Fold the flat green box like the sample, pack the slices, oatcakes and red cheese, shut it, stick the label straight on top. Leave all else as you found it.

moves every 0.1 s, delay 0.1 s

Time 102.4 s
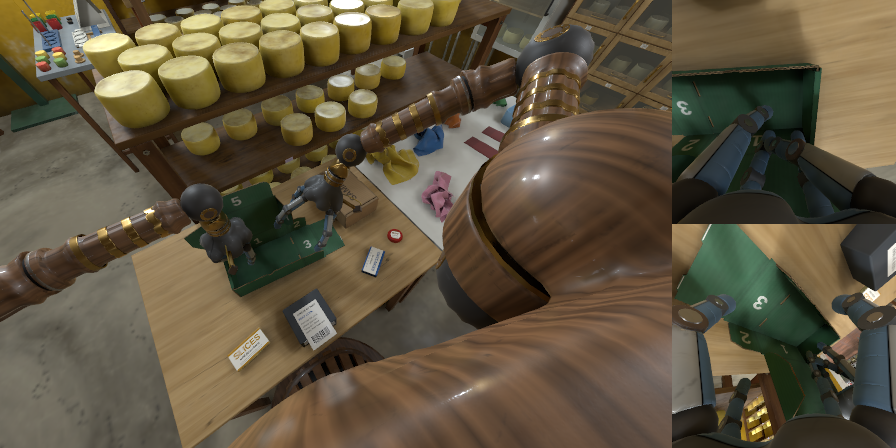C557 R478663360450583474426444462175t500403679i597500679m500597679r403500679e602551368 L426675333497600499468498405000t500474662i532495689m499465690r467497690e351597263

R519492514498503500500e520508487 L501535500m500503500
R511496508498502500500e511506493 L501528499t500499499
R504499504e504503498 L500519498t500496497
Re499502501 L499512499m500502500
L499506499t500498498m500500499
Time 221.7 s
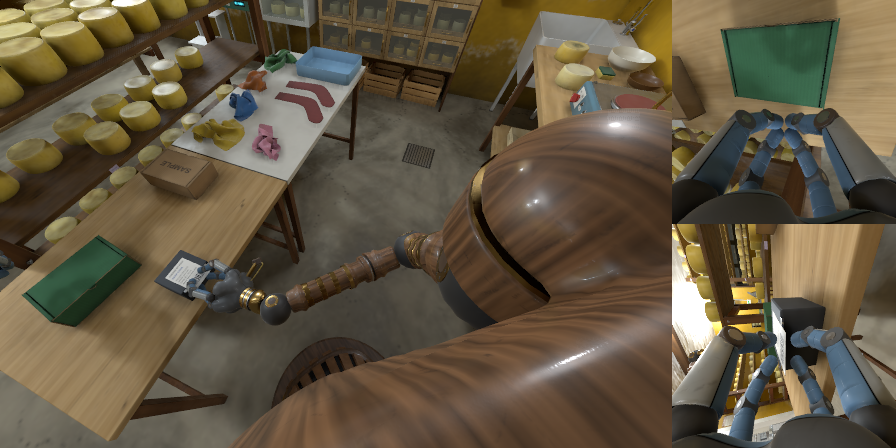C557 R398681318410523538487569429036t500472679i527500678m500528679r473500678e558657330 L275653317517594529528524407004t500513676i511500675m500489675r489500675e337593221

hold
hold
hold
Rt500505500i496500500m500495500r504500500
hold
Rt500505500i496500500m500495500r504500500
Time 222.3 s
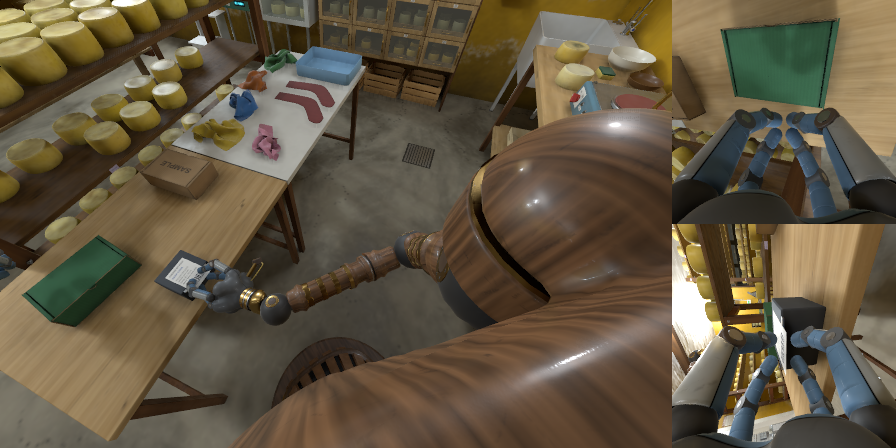C557 R398681318410523538487569429034t500473679i527500679m500527679r473500679e558656330 L275653317517594529528524407016t500518679i517500679m500483678r483500679e337593221

Rt500505500i495500500m500495500r505500500
Rt500505500m500495500
Rt500505500i495500500m500495500r505500500
Rt500505500i495500500m500494500r505500500
Rt500505500i495500500m500494500r505500500
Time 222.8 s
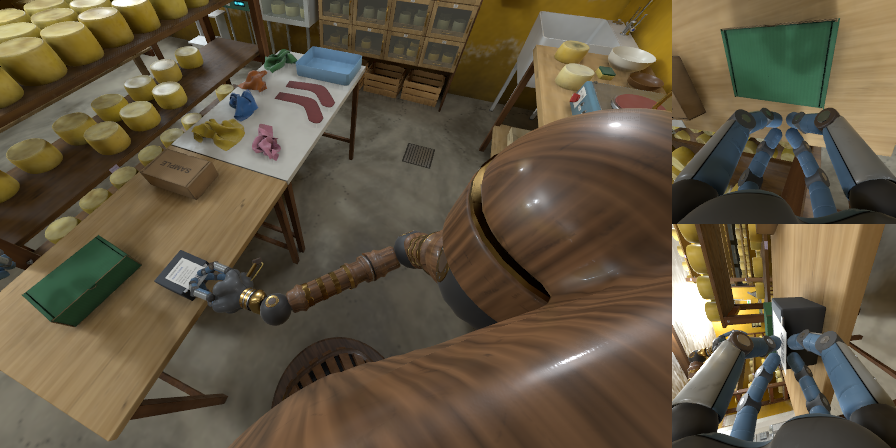C557 R398681318410523538487569429018t500482679i520500679m500519679r480500679e558656330 L275653317517594529528524407016t500518679i517500679m500483678r483500679e337593221

Rt500505500i495500500m500494500r505500500
Rt500505500i495500500m500494500r505500500
Rt500505500i495500500m500494500r505500500
Rt500501500i494500500m500493499r506500500
Rt500500499i494500499m500497498r506500499
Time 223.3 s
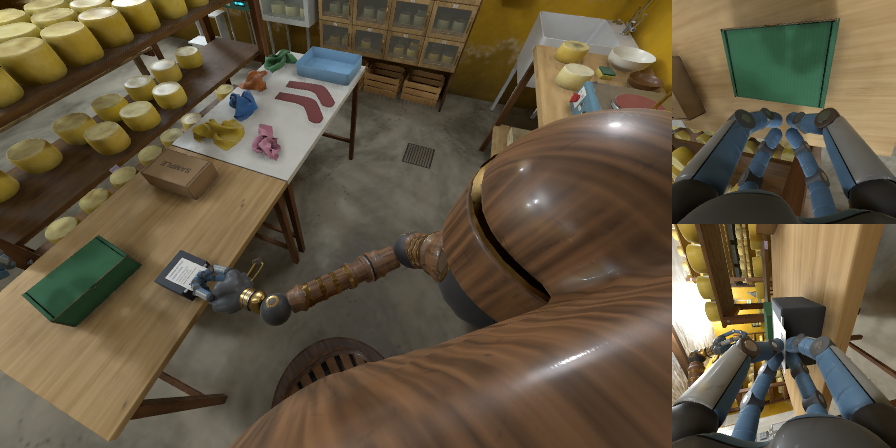C557 R398681318410523538487569429005t500488680i514500680m500513681r487500680e558656330 L275653317517594529528524407016t500518679i517500679m500483678r483500679e336593221

Rt500504498i497500498m500494497r503500498
Rt500508496i493500495m500490494r507501495
Rt500511495i489500493m500486492r512501493
Rt500509496i490500494m500486493r511500494
Rt500508496m500487493r510500495
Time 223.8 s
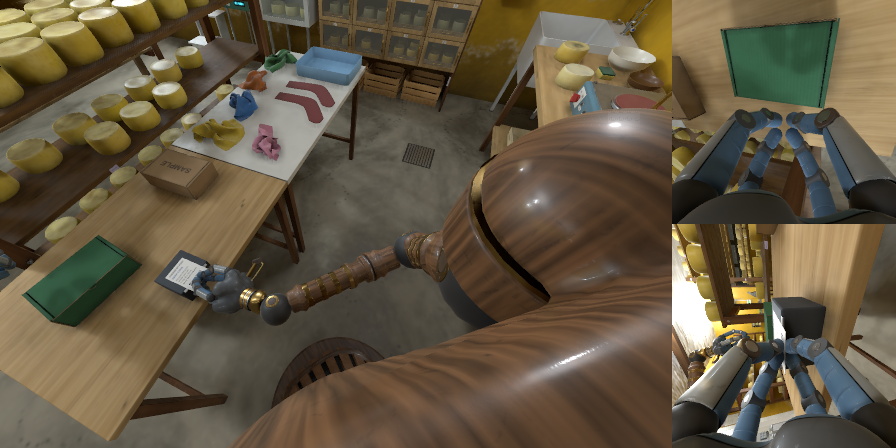C557 R398681318410523538487569429003t500489679i512500679m500511680r488500679e558656330 L275653317517594529528524407016t500518679i517500679m500483678r483500679e337593221

hold
R501500500
hold
hold
R509495497
R517489493
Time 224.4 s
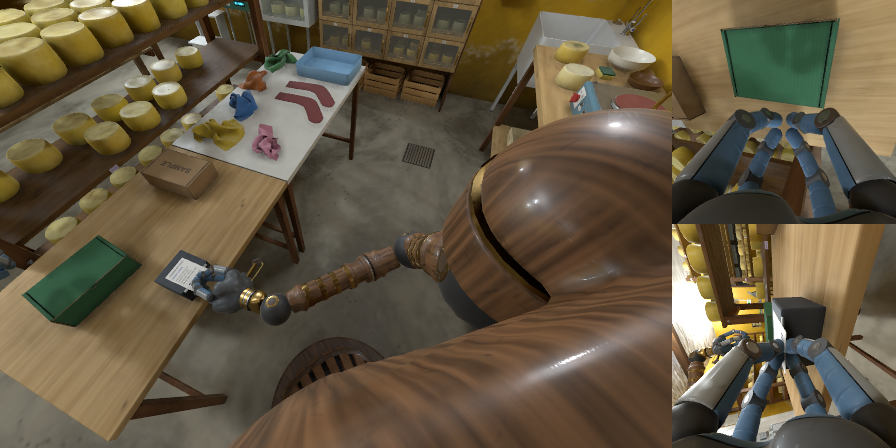C557 R398681318410522538487569429002t500489680i512501679m500511680r488500679e558656330 L275653317517594529528524407016t500518679i517500679m500483678r483500679e337593221

R524482489i490500494r510500493e514494507
R523477491r510500494e513493507
R514477493t500509495i489500494m501486492r511500493e506495505
R503479494m501485492r512500494e497499502
R487482495i490500494m501486492r511501494e484507495
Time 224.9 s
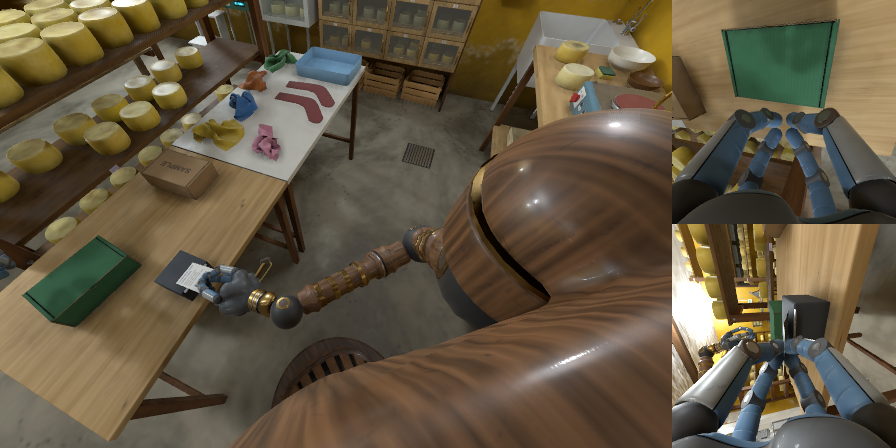C557 R407672314410523538487569429002t500490680i511501679m500511680r489500679e563653333 L275653317517594529528524407016t500518679i517500679m500483678r483500679e336593221

R472483496500501499500t500507496i491500495m501488493r509501495e471512487
R461485499500502499500
R455487503500502500500t500508496i490499495m501487493r510501495
R457491509500502500500t500509495i489499494m501486492r511501494
R461494513t500510495i487500493m501485491r513501493e466510480
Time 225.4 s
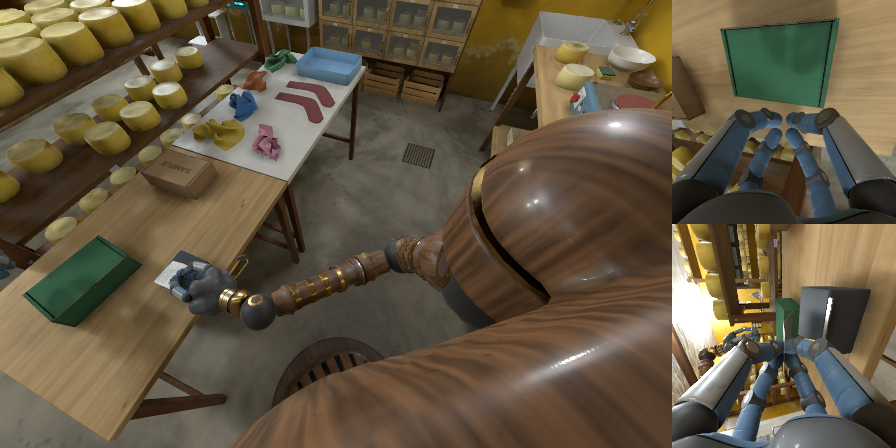C557 R390664314411524540487569429002t500490679i511501679m500511680r489500679e548659326 L275653317517594529528524407016t500518679i517500679m500483678r483500679e337593221

R463495516500501500500e468507482
R464497519500502500500e465500492
R463498521500502501500e463492505
R461498524500502501500
R457497527500502500500
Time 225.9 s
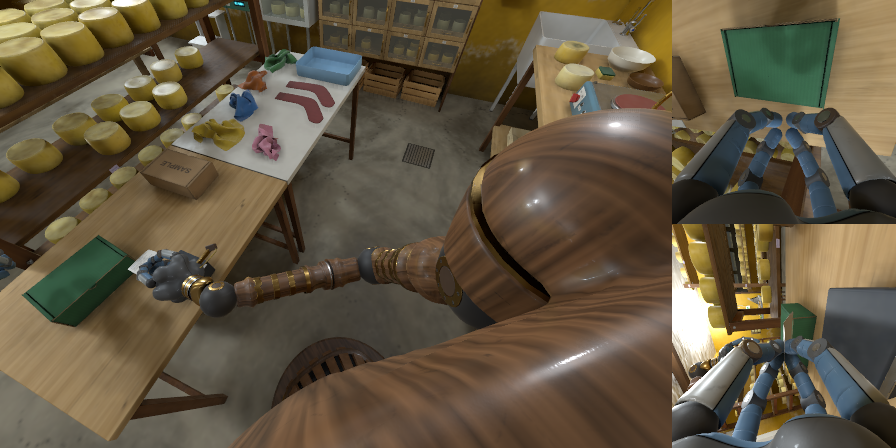C557 R368662323413526543485569429002t500490680i511501679m500511680r489500679e529661321 L276653317517594529528524407016t500518679i517500679m500483678r483500679e337593221

R453496528500502500500
R450496528500502501500
R449496525500502501500
R453496516500502500500e451475500
R459497503500502500500e455478493
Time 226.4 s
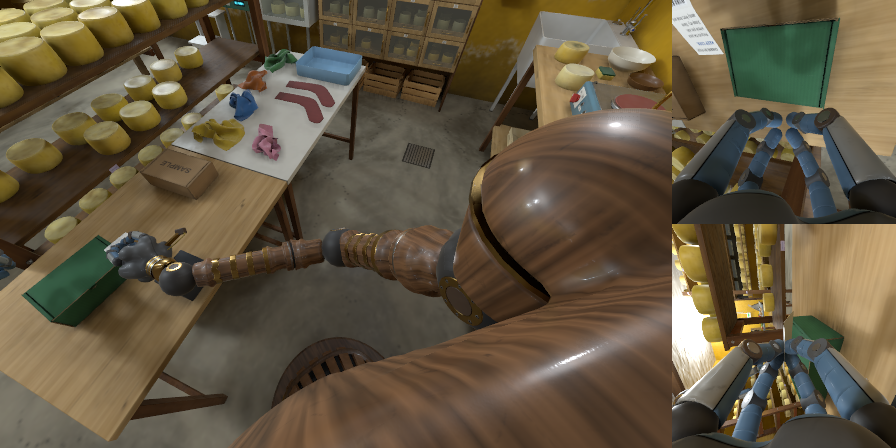C557 R342662338415526547482568429002t500490680i511501679m500511680r489500679e503648329 L276653317517594529528524407016t500518679i517500679m500483678r483500679e337593221

R465499487
R468499476
R470500469
R473500465
R476500465
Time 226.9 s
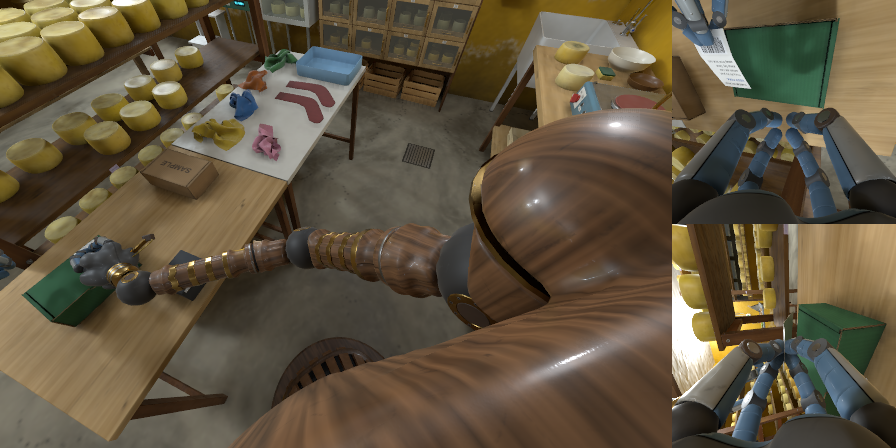C557 R321662331416526548481568430002t500490680i511501679m500511680r489500679e482638322 L276653317517594529528524407016t500518679i517500679m500483678r483500679e337593221

R480499468
R487499477
R493499487t500508496i489501494m501486493r510501494
R498499495t500506496i491501495m501488494r509502495
R501498498
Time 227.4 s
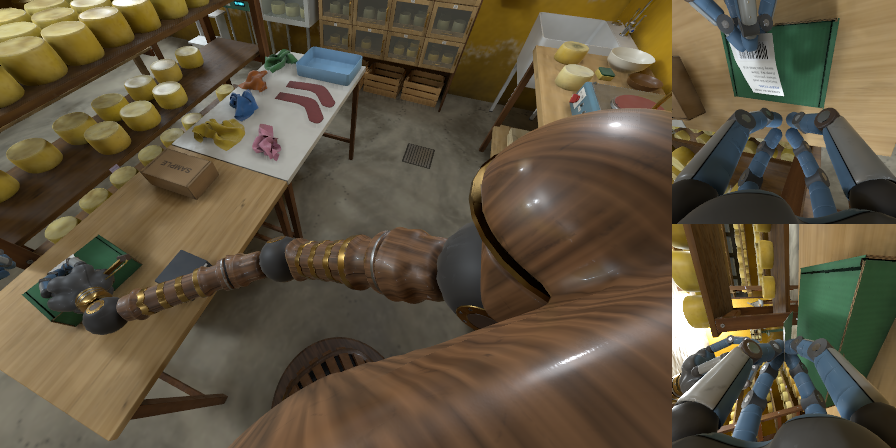C557 R311663317416526548481568430002t500490680i511501679m500511680r489501679e470633312 L276653317517594529528524407016t500518679i517500679m500483678r483500679e337593221

Ri491499495
hold
R501500500 L503500500
R500506502500498500500 L509505505
R499511503500497500500 L516512511
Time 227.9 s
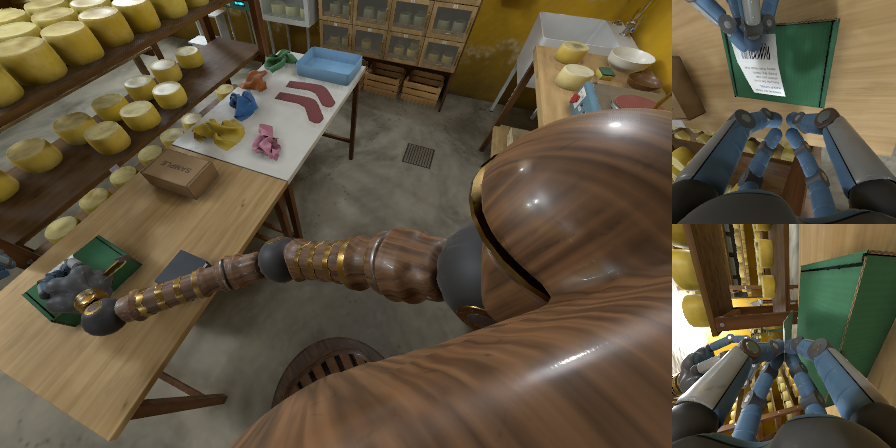C557 R311663317416526548481568430002t500490679i511501679m500511681r489501679e470633312 L276653317517594529528524407016t500518679i517500679m500483678r483500679e337593221

R499514504 L523520517e505512507
R499514502500499500500 L526525519
R499511501 L524527517
R499507501 L520527513
R500503501 L512525507
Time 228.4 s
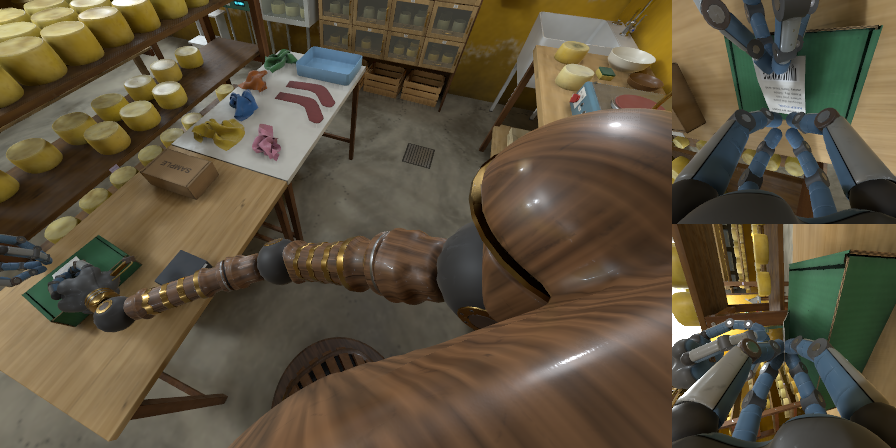C557 R309671318415526545483568429002t500490679i511501679m500511680r489501679e469633310 L287665326517594529528524407016t500518679i517500679m500483678r483500679e340601222

L505522502
R502498499 L502515500
L502509499
hold
L501503500
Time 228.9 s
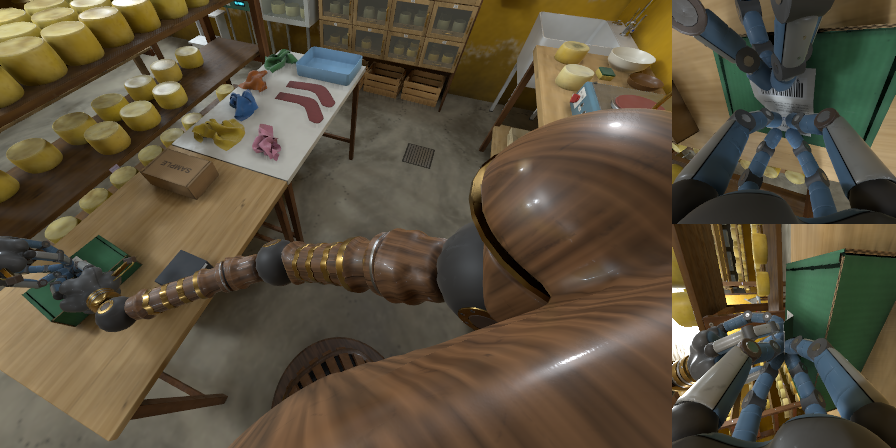C557 R309672318415526546483568429002t500490679i511501679m500511681r489501679e469633310 L290675328517594529528524407014t500517678i517500679m500483678r483500678e343607224

Lt500502502r498501501
hold
Rt500505498i494500497m501491496r506502497 Lt500503502
Rt500501499i498500499m500497499r502501499 Lt500504502r497501501
Rt500499500i501500500m500501500r499500500 Lt500505503r496501502
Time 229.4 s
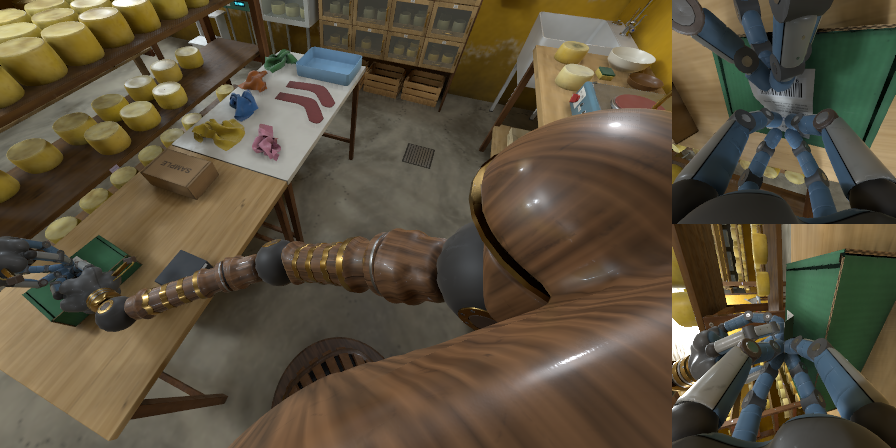C557 R308672318415526546483568429002t500489679i511501679m500511681r489501679e468633310 L289675328517594529528524407013t500515678i517500679m500483678r484499678e342607225

Rt500499500i501500500m500502500r499500500
Rt500498500i502500500m500502500r498500500 Lt500505503r496501502
Rt500498499i502500499m500503499r498500499 Lt500506503r496501502
Rt500494499i505500499m500508499r494500499
Rt500490499i510500499m500514498r489500499
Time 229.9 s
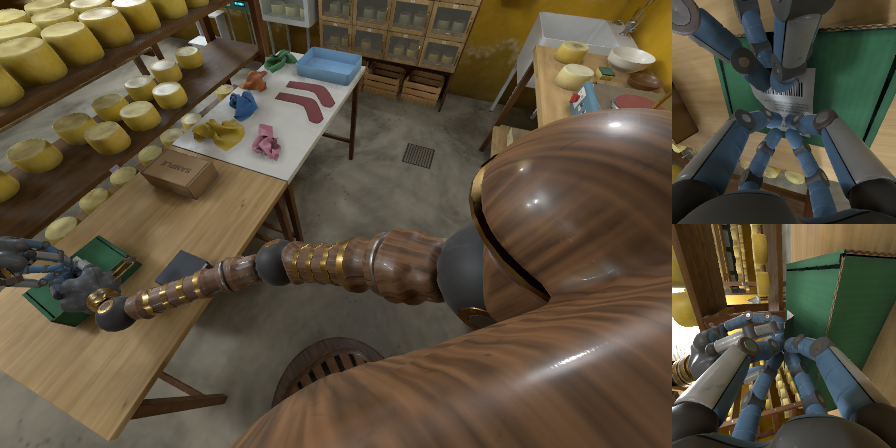C557 R308672318415526546483568429007t500487680i514501679m500513680r486500679e468633310 L289675328517594529528524407014t500516678i517500679m500483678r483500678e342607225

Rt500491500i510499500m499516498r491500500 Lt500507503r495501502
Rt500494500i509499501m498514499
Ri507499501 Lt500507503r495501502
Rm500508501 Lr495500503
hold
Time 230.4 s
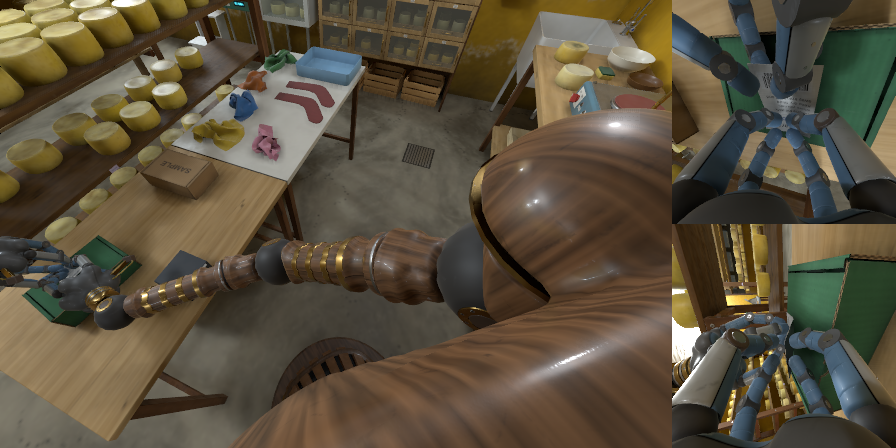C557 R308671319415526545483568429029t500476679i525500679m499525676r477500679e468632310 L289675328517594529528524407015t500517678i517500679m500483678r483501678e342607225

Ri502501501m501506503
hold
Ri501502501m502506504 Lr495499503
Ri500502501 Lt500507503
Ri499503500m502506504 Lt500507504r494499503
